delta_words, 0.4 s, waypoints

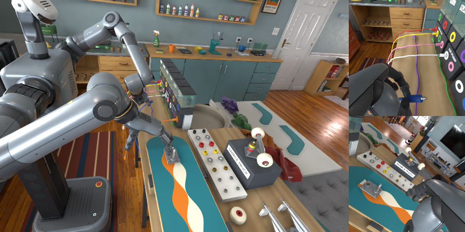R -35 395 406, 0 100 -1, 98 0 21, 96, tips 17 -13 122, 29 106 123, 6 107 125, -18 107 121. L -83 540 879, 57 81 12, 56 -28 -78, 0, tips 15 -37 107, 24 -53 109, 6 -45 63, -14 -43 57. Base. Camera 1570, 7 56 82, 99 -12 0

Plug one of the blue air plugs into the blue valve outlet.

R right 0 tipaway 0t500500500 L right 51 down 55 away 18 tipaway 1 ccw 1 tipleft 1t504489495i499511493m500500500r500501500 B500500500
